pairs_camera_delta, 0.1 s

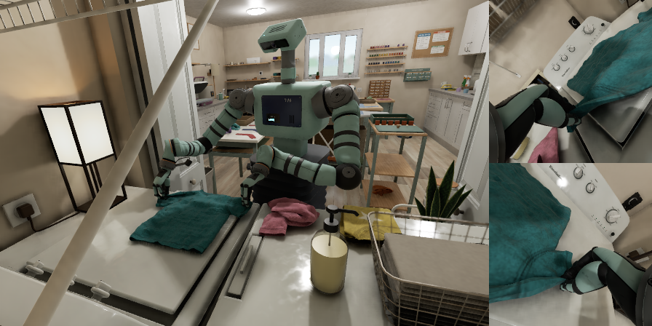R -321 137 953, 6 93 36, -53 34 -78, 0, tips 10 30 106, 18 38 104, 5 42 105. L 5 143 843, -12 99 5, 54 2 84, 0, tips 13 -33 106, 19 -42 105, 3 -40 106. Base. Camera 470, -6 -93 -35

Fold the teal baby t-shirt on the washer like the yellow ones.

R: position x=+0 y=+2 z=+1 rotation rx=+0.0 ry=+0.0 rz=-0.1 thumb thumb_x=+5 thumb_y=+28 thumb_z=-12 index index_x=-2 index_y=-13 index_z=-7 middle middle_x=-1 middle_y=-8 middle_z=-4 | L: position x=-1 y=-4 z=-2 rotation rx=+0.7 ry=+0.0 rz=-0.1 thumb thumb_x=+3 thumb_y=-28 thumb_z=-13 index index_x=-3 index_y=+17 index_z=-8 middle middle_x=+1 middle_y=+10 middle_z=-5 | base forward=+0 left=+0 turn_left=+0.0
